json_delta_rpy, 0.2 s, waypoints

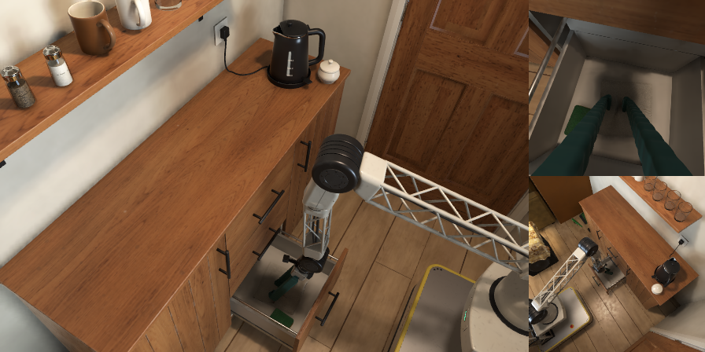R 854 159 44, 31 3 -95, 9 -100 0, 36. Camera 513 942 1822, 31 -57 -76, -86 -51 3

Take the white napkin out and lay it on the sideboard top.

{"arm": {"position": {"x": 0.7, "y": 11.0, "z": -3.2}, "grip": 0.34}}
